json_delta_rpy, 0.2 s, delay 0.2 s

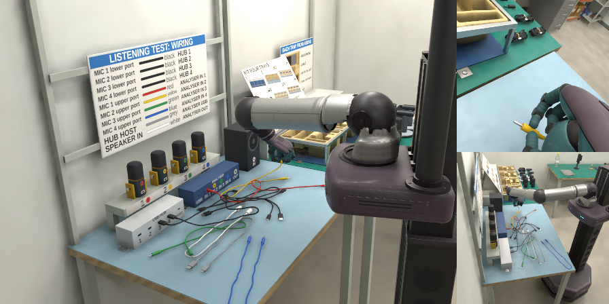R 361 -519 56, 7 -16 -98, -99 -11 -6, 0, tips 17 35 106, 20 54 108, 6 45 63, -10 43 56, -22 42 51. Base. Camera 93 1106 729, 27 -90 -35, -96 -27 -4

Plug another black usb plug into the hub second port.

{"arm": {"position": {"x": -29.2, "y": 37.1, "z": 10.6}, "rotation": {"roll": 0.1, "pitch": 0.7, "yaw": -10.2}, "thumb": {"thumb_x": 1.2, "thumb_y": 4.3, "thumb_z": -1.7}, "index": {"index_x": 0.7, "index_y": -3.0, "index_z": -2.0}}}
